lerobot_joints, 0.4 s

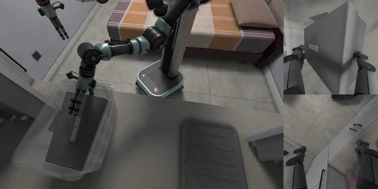R joints 57 0 58 0 -116 -90, 657 -238 274, 0 0 -100, 0 100 0, 126, tips 0 -75 146, 12 74 147, -12 74 147. L joints 41 -3 68 -13 -76 41, 740 258 203, 53 18 -83, -61 -59 -52, 126, tips 0 75 146, 12 -74 147, -12 -74 146. Torso joints 653. Camera 659 648 731, -27 -44 -86, -82 57 -3
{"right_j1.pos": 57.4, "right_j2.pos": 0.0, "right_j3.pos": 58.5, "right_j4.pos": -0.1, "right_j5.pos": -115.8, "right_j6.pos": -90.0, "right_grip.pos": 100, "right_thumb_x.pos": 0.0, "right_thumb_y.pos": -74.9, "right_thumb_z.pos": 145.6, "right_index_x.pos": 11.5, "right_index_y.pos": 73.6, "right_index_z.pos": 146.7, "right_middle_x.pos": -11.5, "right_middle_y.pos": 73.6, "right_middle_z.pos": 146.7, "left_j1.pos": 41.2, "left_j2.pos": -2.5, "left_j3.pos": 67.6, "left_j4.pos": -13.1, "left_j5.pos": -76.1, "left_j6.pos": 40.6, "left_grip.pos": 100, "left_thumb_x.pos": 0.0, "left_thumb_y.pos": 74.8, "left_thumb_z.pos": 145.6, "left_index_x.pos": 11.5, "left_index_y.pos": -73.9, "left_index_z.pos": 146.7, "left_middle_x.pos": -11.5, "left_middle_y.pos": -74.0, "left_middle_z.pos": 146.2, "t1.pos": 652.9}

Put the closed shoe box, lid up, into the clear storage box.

{"right_j1.pos": 57.4, "right_j2.pos": 0.0, "right_j3.pos": 58.5, "right_j4.pos": -0.1, "right_j5.pos": -115.8, "right_j6.pos": -90.0, "right_grip.pos": 100, "right_thumb_x.pos": 0.0, "right_thumb_y.pos": -74.9, "right_thumb_z.pos": 145.6, "right_index_x.pos": 11.5, "right_index_y.pos": 73.6, "right_index_z.pos": 146.8, "right_middle_x.pos": -11.5, "right_middle_y.pos": 73.6, "right_middle_z.pos": 146.8, "left_j1.pos": 44.8, "left_j2.pos": -0.1, "left_j3.pos": 57.3, "left_j4.pos": -6.5, "left_j5.pos": -74.2, "left_j6.pos": 41.3, "left_grip.pos": 100, "left_thumb_x.pos": 0.0, "left_thumb_y.pos": 70.7, "left_thumb_z.pos": 147.2, "left_index_x.pos": 11.5, "left_index_y.pos": -73.4, "left_index_z.pos": 146.5, "left_middle_x.pos": -11.5, "left_middle_y.pos": -74.1, "left_middle_z.pos": 146.2, "t1.pos": 652.9}
